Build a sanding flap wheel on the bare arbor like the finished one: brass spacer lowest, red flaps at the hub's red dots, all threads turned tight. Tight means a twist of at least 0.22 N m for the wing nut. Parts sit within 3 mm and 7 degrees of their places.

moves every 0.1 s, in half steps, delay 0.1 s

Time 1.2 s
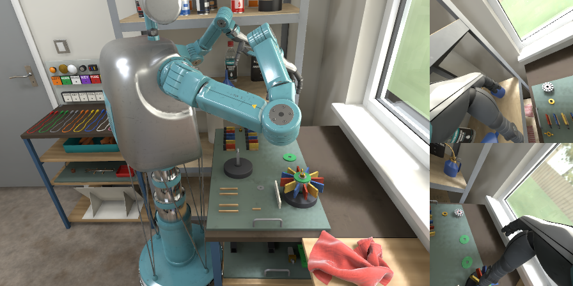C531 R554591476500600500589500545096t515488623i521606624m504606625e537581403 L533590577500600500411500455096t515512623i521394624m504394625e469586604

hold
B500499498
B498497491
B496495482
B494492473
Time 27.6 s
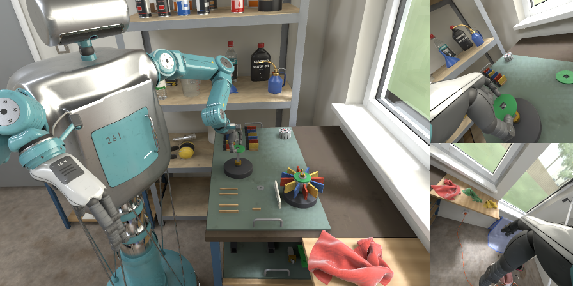C531 R444591336500600500581500441096t515488623i521606624m504606625e371581318 L516655491519598490462498407032t516486612i515422613m506455563e501587539

L500516500
L500514500
L500516500
L498522501
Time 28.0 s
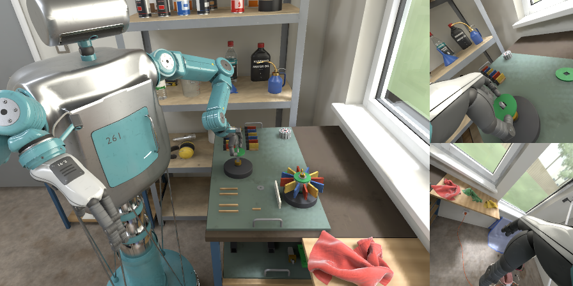C531 R444591336500600500581500441096t515488623i521606624m504606625e371581318 L516659491519598490462498407032t516486612i515422613m506455563e501589538

L500528500
L500532500
L500532500
L500528500
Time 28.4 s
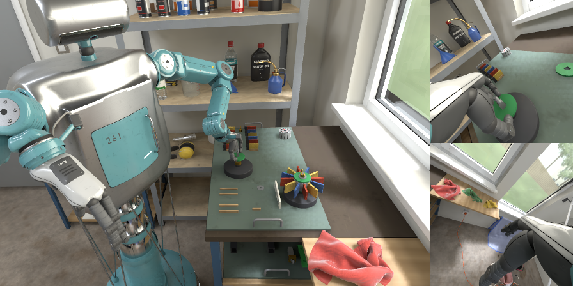C531 R444591336500600500581500441096t515488623i521606624m504606625e371581318 L516665491519598491462498407032t516486612i515422613m506455563e501592537

L500520500
L500514500t501483496i503516495
Lt500494499i501506499
Lt500501501i500500501
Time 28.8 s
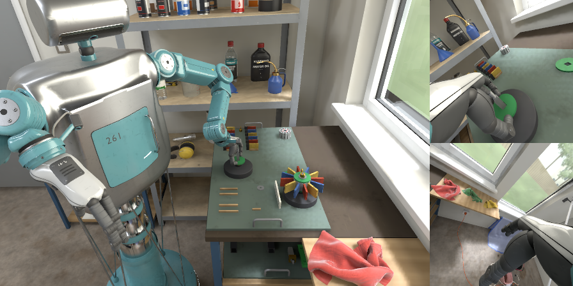C531 R444591336500600500581500441096t515488623i521606624m504606625e371581318 L516670491519598491462498407032t516486612i516422613m506455563e500595536

Lt500502503i499499503
Lt500502503i499498504
Lt500502504i500497504
Lt499501503i500498503
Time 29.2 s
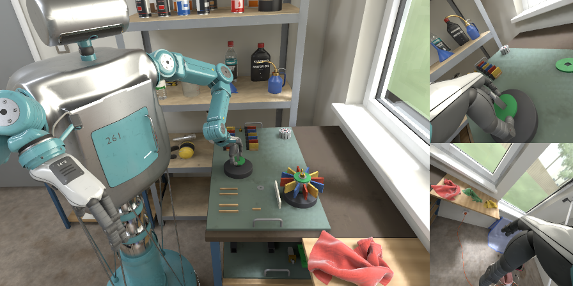C531 R444591336500600500581500441096t515488623i521606624m504606625e371581318 L516669491519598490462498407036t516488616i515419617m506455563e500594536

Lt498501502
Lt498500501
Lt499500501i500501501
Lt501500500
Lt501499500
Lt501499500i500502500
Lt501499500i500502499
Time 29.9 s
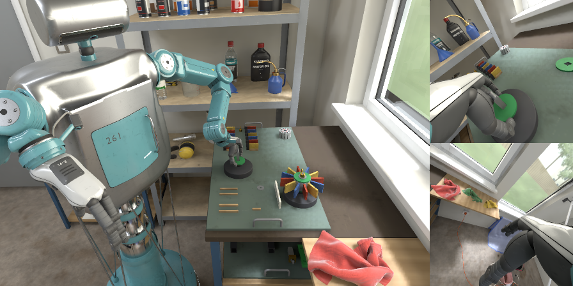C531 R444591336500600500581500441096t515488623i521606624m504606625e371581318 L516670491519598490462498407038t515490618i515419619m506455563e500595536

Li501502499
hold
Lt500499499
Lt500498499i500501499
L500496500
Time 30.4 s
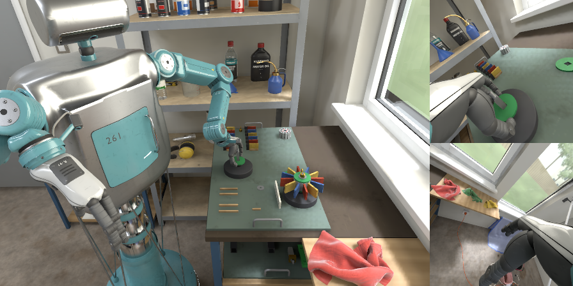C531 R444591336500600500581500441096t515488623i521606624m504606625e371581318 L516670491519598490462498407037t515490618i515419619m506455563e500595536

L500492500t501499499
L500486500
L500480500501500502500
L502462499503500508500t500501500i500498500m500501504
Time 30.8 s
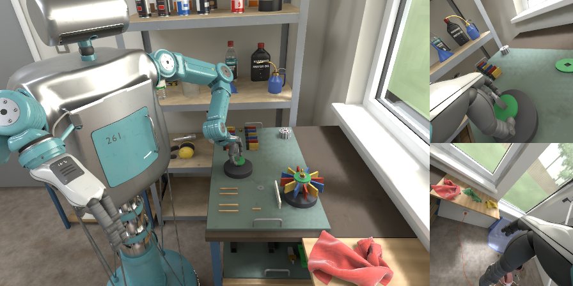C531 R444591336500600500581500441096t515488623i521606624m504606625e371581318 L516668491519598490462498407036t516488617i515420618m506455563e500594537

L502446499507500514500t499502500i500496500m500500506
L504432499509500520500t499502500m500500506
L503426498510500522500t499502500i500497500m500500506
L503438498510500518500m500501505e519468496
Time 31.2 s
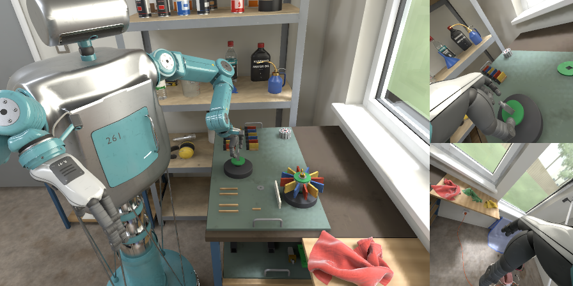C531 R444591336500600500581500441096t515488623i521606624m504606625e371581318 L516657491510599495462499407039t516490617i515417618m506456569e502589537

L502458499506500513500e520466491
L503478501e513476494
Lm500500501
hold
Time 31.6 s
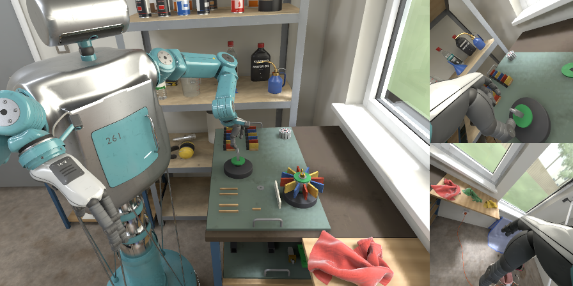C531 R444591336500600500581500441096t515488623i521606624m504606625e371581318 L516647490500600500462500407040t515491617i515415618m506457574e505583536

hold
Li500499500
Lt500502502i501496503m500500504
Lt501508506i503490507m499496522
Lt501514507i504486507m499473543
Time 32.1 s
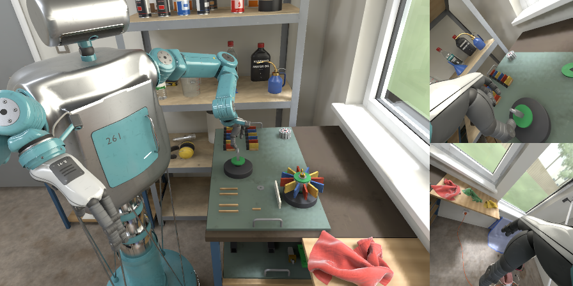C531 R444591336500600500581500441096t515488623i521606624m504606625e371581318 L516647491500600500462500407044t515493618i516412620m506457577e506583536

Lt499515504i506486503m500448544
Lt500512500i506493500m501445525
Li504496499m501467506
Lt500503499m501484499
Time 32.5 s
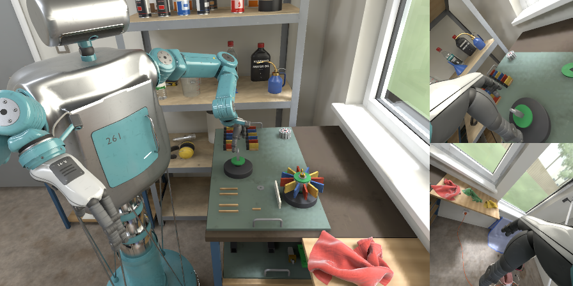C531 R444591336500600500581500441096t515488623i521606624m504606625e371581318 L516647491500600500462500407095t515510623i523397625m506404626e506583536

Lm501493500
hold
hold
L512504514500504500500t500489502i500508501m500506500
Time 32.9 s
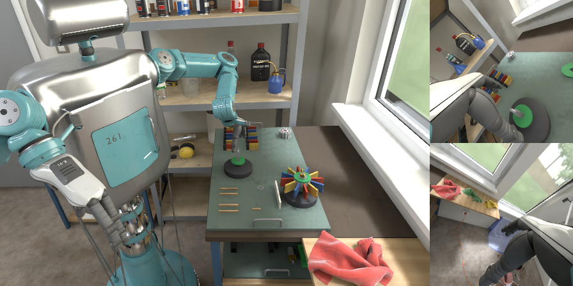C531 R444591336500600500581500441096t515488623i521606624m504606625e371581318 L516647491500600500462500407096t515512623i524395624m507394625e506583536

L528508530500510500500m500512500
L543510548500514500500t500491501i500507501m500511500
L557514563500518500500t500496500i500505500m500505500
L571518575500522500500t500497500i500502500
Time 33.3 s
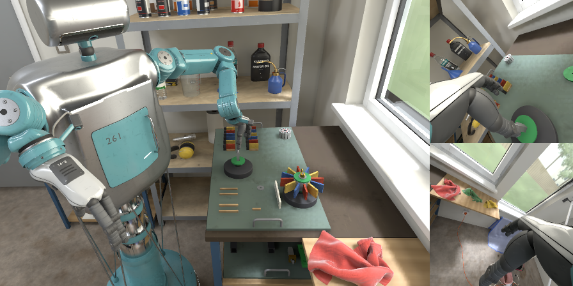C531 R444591336500600500581500441096t515488623i521606624m504606625e371581318 L523649498500600500455500411082t515501624i524403626m507405625e503578541

L579520584500526500500t500489501i500506501m500505500
L583520589500528500500t500498500i500501500m500501500
L584520591500528500500t500503500
L584520591499528498500m500499500
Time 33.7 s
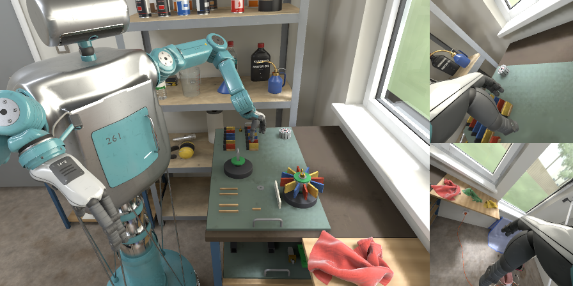C531 R444591336500600500581500441096t515488623i521606624m504606625e371581318 L541654516499600500439499421073t515495625i523408626m507407625e496567548

L584520591499526498500
L583522589499526498500
L583522589501526497500
L584522588501528497500
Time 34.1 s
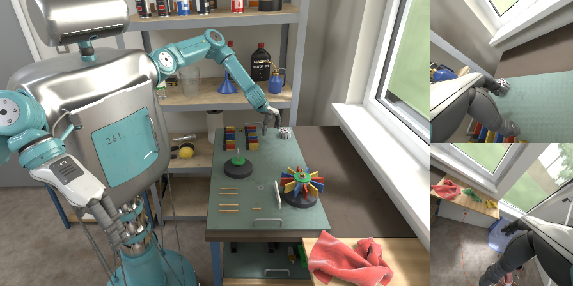C531 R444591336500600500581500441096t515488623i521606624m504606625e371581318 L559658535499600500424499435078t515500625i523407626m507407625e493563550

L582522585499526498500
L574524576499522498500
L561524565500520500500
L541526542502514499500
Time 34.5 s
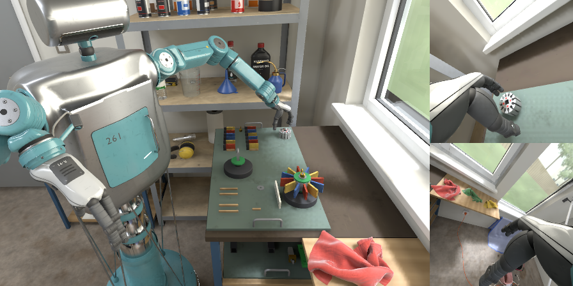C531 R444591336500600500581500441096t515488623i521606624m504606625e371581318 L576663552499600500413499450078t515500625i523407626m507407625e496569548

L524526520501506497500
L510520508
L504510502500500500500
hold
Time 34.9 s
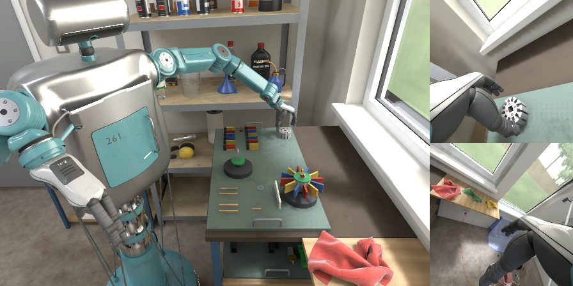C531 R444591336500600500581500441096t515488623i521606624m504606625e371581318 L580667556500600500411500454078t515500625i523407626m507407625e499576544

hold
hold
L499516498
L496532498
L497536499
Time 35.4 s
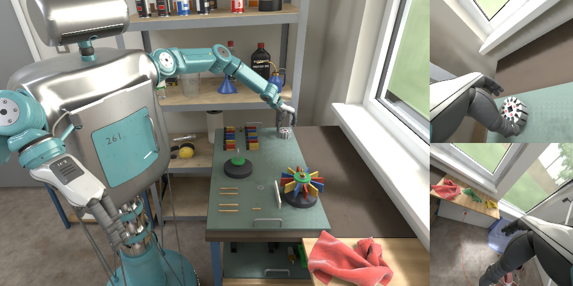C531 R444591336500600500581500441096t515488623i521606624m504606625e371581318 L580668556500600500411500454078t515500625i523407626m507407625e500578544

L499532498500502500500
L500524500
L500516500t500499500i500502500m500503500
L500508500t500497500i500504500m500505500
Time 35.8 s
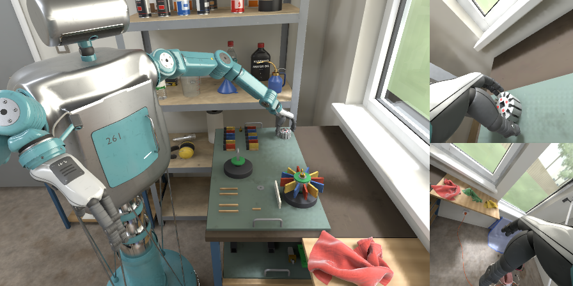C531 R444591336500600500581500441096t515488623i521606624m504606625e371581318 L580675556500600500411500455078t515500625i523407626m507407625e501583541

Li500504500m500505500
Lt500497500i500504500m500505500
Lt500497500i500504500m500505500
Lt500497500i500504500m500505500
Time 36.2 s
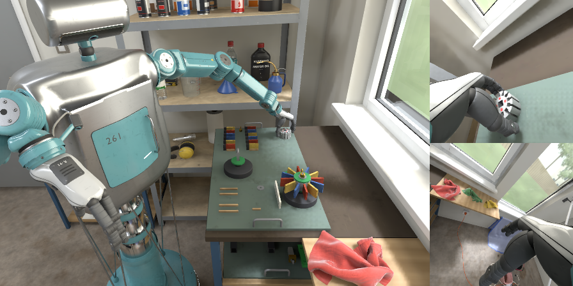C531 R444591336500600500581500441096t515488623i521606624m504606625e371581318 L580676556500600500411500455070t515497625i523411625m507412625e501584541

Lt500497500i500505500m500505500
Lt500497500i500505500m500505500
Lt500497500i500505500m500501500
Lt500497500i500505500m500499500
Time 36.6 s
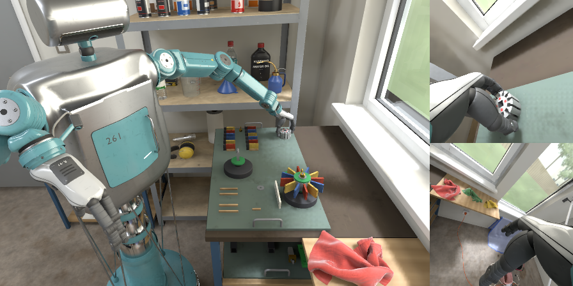C531 R444591336500600500581500441096t515488623i521606624m504606625e371581318 L580676556500600500411500455061t515494625i523417625m506418626e501584541

Lt500496500i500505500
Li501500500
Lt500501500
Lt500494499i500504499m500504499
Lt501486499i499508499m500508499
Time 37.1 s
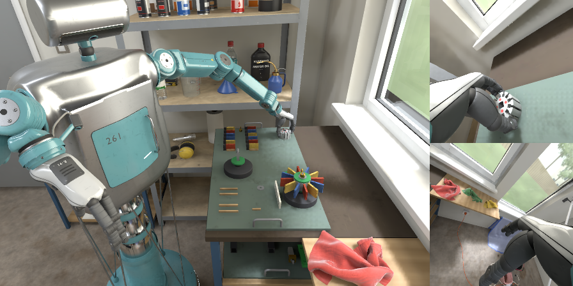C531 R444591336500600500581500441096t515488623i521606624m504606625e371581318 L580676556500600500411500455057t515491625i524420626m507417625e501584541

Lt501480498i499511499m500510498
hold
L500498500t501479497i499512498m500510498
L500494500
L500488500
L500478500
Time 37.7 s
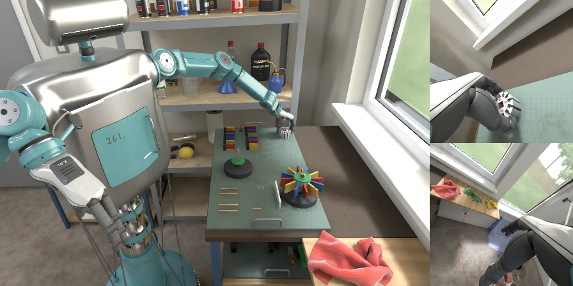C531 R444591336500600500581500441096t515488623i521606624m504606625e371581318 L580676556500600500411500455051t515488625i524422625m507421625e501583541

L495464493500504500500
L487448485500512500500
L467440467500528500500
L448440446500544500500
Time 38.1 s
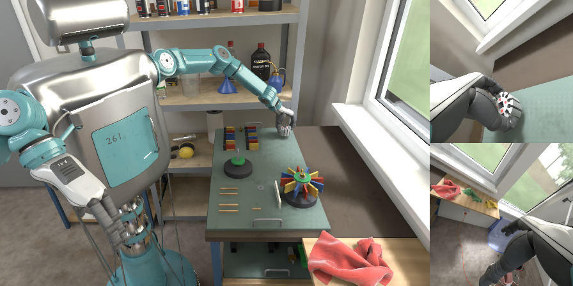C531 R444591336500600500581500441096t515488623i521606624m504606625e371581318 L579669554500600500409500459051t515488625i524422625m507421625e499576545

L433450430500556500500e459422533
L423460419498564501500
L420464414498568501500
L418466415498568501500
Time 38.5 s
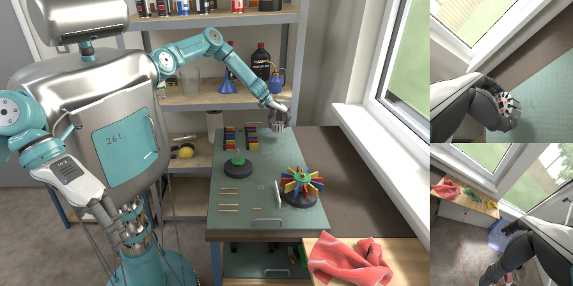C531 R444591336500600500581500441096t515488623i521606624m504606625e371582318 L566658541500600501400500496051t515488625i524422625m507421625e491559552

L420466414498568501500
L420468414498570501500
L419468413498570501500
L420468414498570501500
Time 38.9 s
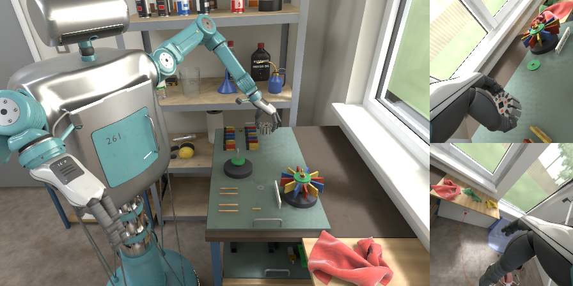C531 R444591336500600500581500441096t515488623i521606624m504606625e371582318 L548650523501600500411500545051t515488625i524422625m507421625e485547553

L420466414499568503500
L421468413499568503500
L424472417498568501500
L427480421498564501500
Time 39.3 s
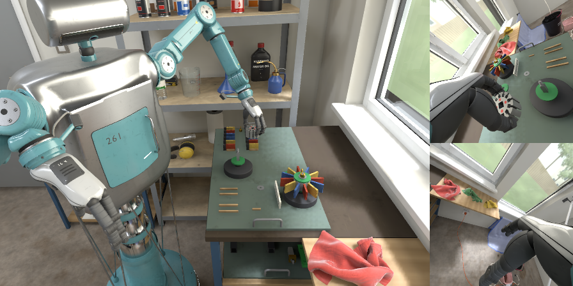C531 R444591336500600500581500441096t515488623i521606624m504606625e371582318 L531643505500600501443500582051t515488625i524422625m507421625e486536548

L439498435498554501500
L453514449498542501500
L472524470498524501500
L488528486500510500500
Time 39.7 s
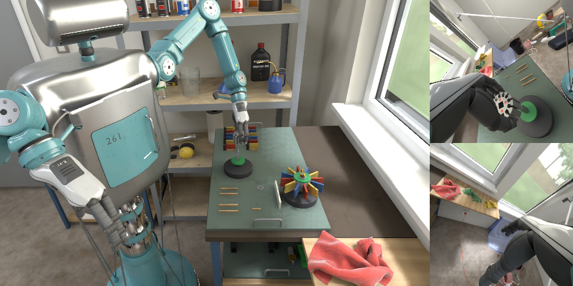C531 R444591336500600500581500441096t515488623i521606624m504606625e371582318 L517642492500600500480500598051t515488625i524422625m507421625e491533543

L497518495500504500500
L499506498
hold
L500500500
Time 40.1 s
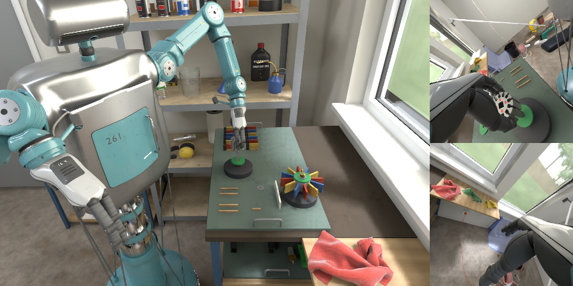C531 R444591336500600500581500441096t515488623i521606624m504606625e371582318 L516646490500600500485500599051t515488625i524422625m507421625e493537543

hold
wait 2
L500502500
L500508500502502499500
L498516501
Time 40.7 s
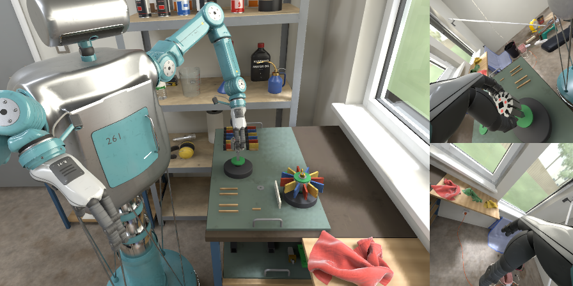C531 R444591336500600500581500441096t515488623i521606624m504606625e371582318 L516647490500600500485500599051t515488625i524422625m507421625e493537543

L497522499
L498524501
L500520500
L500516500
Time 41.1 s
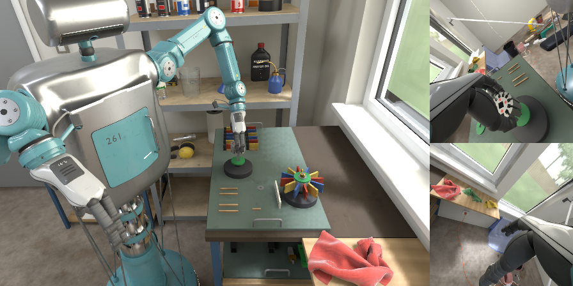C531 R444591336500600500581500441096t515488623i521606624m504606625e371582318 L515652490500600501486499599051t515488625i524422625m507421625e495541544

L502512499
L500514500
L500518500
L500526500
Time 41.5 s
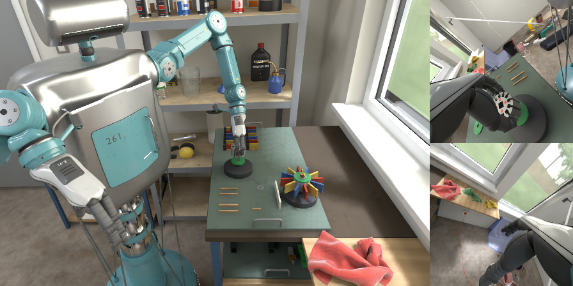C531 R444591336500600500581500441096t515488623i521606624m504606625e371582318 L515655490500600501486499599051t515488625i524422625m507421625e496545544

L500530500
L500530500
L500526500
L500514500
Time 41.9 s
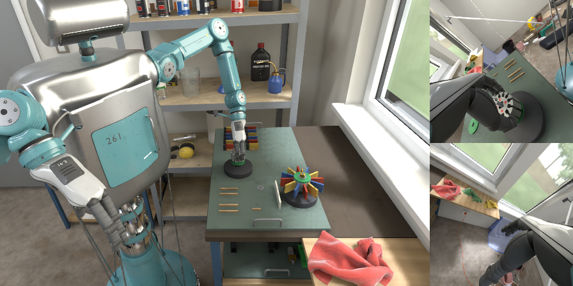C531 R444591336500600500581500441096t515488623i521606624m504606625e371582318 L515662490500600501486499599051t515488625i524422625m507421625e497551545

L500504500t502479497m499509498
hold
L500500500
hold
hold
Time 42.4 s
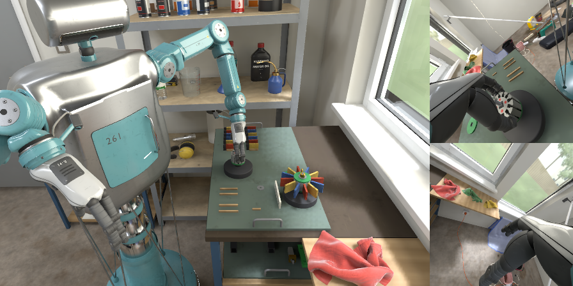C531 R444591336500600500581500441096t515488623i521606624m504606625e371582318 L515663490500600501486499599052t516489625i524422625m506421625e497553546

L500502500t501489499i499506499m500505499
Lt500501500i500501500m500501500
Li500499500m500499500
Lt500501500i500498500m500498500
Lt500501500i500498500m500497500
Lt500502500i500497500m500497500
Lt500504500i500493500m500495500
Lt500502500m500495500
hold
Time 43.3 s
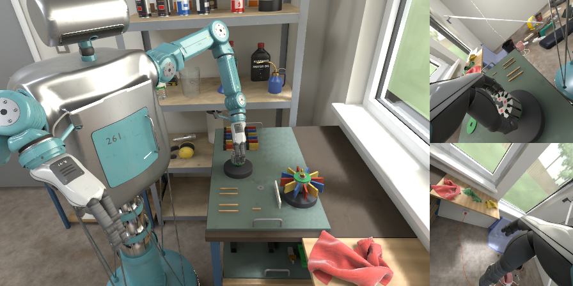C531 R444591336500600500581500441096t515488623i521606624m504606625e371582318 L515663490500600501486499599061t515493625i524417625m506416625e497553546

hold
L500498500
L500496500i499500500
L500490500
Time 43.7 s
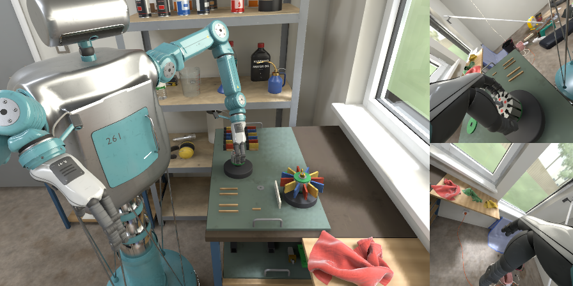C531 R444591336500600500581500441096t515488623i521606624m504606625e371582318 L516663490500600501486499599065t515493625i524413625m506413625e497553546

L500486500
L500478500
L500466500
L499456498
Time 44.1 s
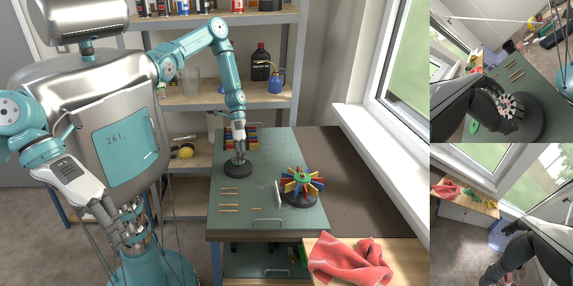C531 R444591336500600500581500441096t515488623i521606624m504606625e371582318 L516659490500600501486499599065t515494624i523413625m506413625e497550545

L499452498
L500456500498500501500
L500466500
L500480500
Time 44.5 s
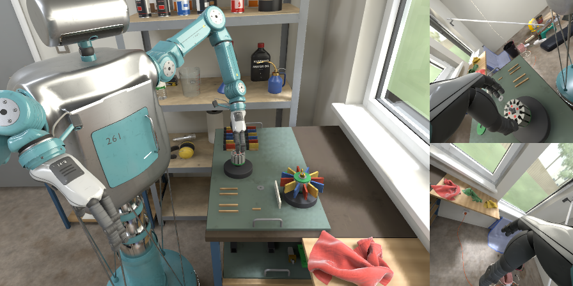C531 R444591336500600500581500441096t515488623i521606624m504606625e371582318 L515649490500600500486500599065t515494624i523413625m506413625e495541544

L500492500
hold
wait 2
Lt499502500i499497501m500505499
Lt500507500i497491501m499521491
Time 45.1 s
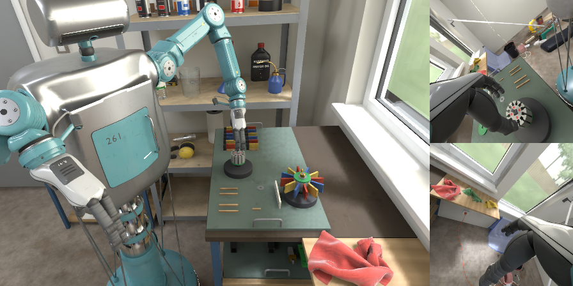C531 R444591336500600500581500441096t515488623i521606624m504606625e371582318 L515647490500600500486500599065t515494624i523413625m506413625e494538543

Lt500514500i494488500m499539469
Lt500516498i494487498m500535461
Lt500511498i495490498m501519463
hold
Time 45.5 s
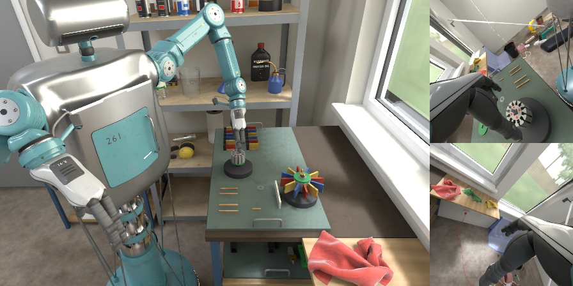C531 R444591336500600500581500441096t515488623i521606624m504606625e371582318 L515648490500600500486500599068t515509624i517398625m505454589e494538543

hold
Lm500500497
hold
R500498500 L500498500
Re506504498 Le494498502
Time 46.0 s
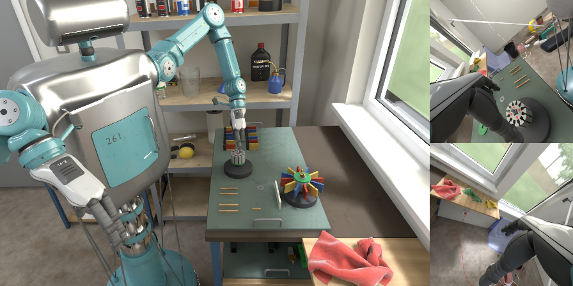C531 R444591336500600500581500441096t515488623i521606624m504606625e371582318 L515647490500600500486500599071t515512623i515396624m506457575e494538543

Re512510497 L500498500e492500498
Re517516493 Le490498492
R500498500e523518491 L500498500e488498489
Re526520492 Le487498487
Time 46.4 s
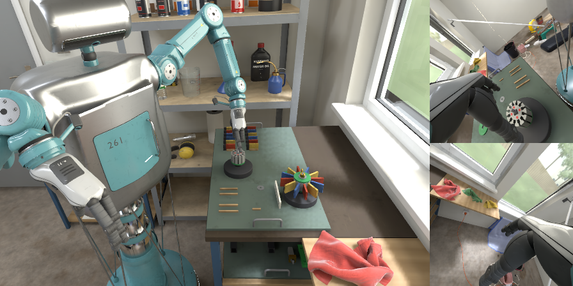C531 R444591336500600500581500441096t515488623i521606624m504606625e373583317 L515647490500600500486500599071t515512623i515396624m506457575e493538542

Re528520491 Le485498486
Re526518492 Le486500483
R500500500e518510490 L500502500e486500483
Re509502492 Le488502486
